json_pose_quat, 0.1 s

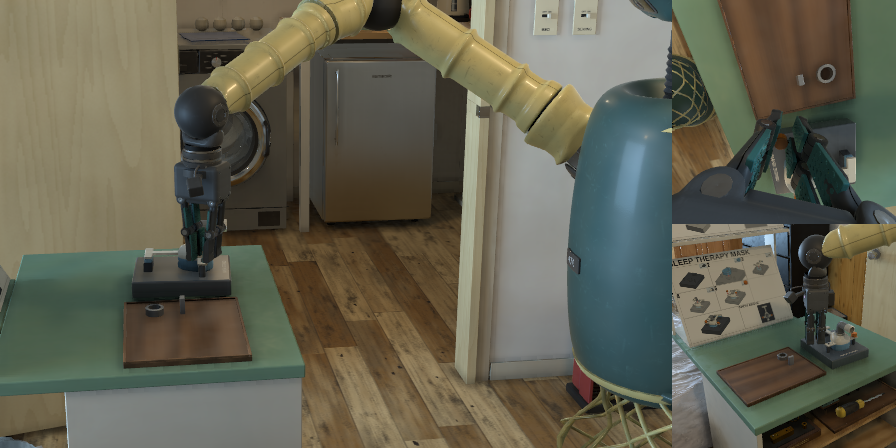R 807 -98 101, 0 0 -100, 90 -44 1, 17. Camera 793 1699 683, -11 -95 -29, -99 11 1
{"arm": {"position": [0.807, -0.098, 0.101], "rotation": [0.003, 0.850, 0.527, 0.001], "gripper": 0.017}}

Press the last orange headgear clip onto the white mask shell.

{"arm": {"position": [0.809, -0.121, 0.100], "rotation": [0.002, 0.765, 0.644, 0.001], "gripper": 0.000}}
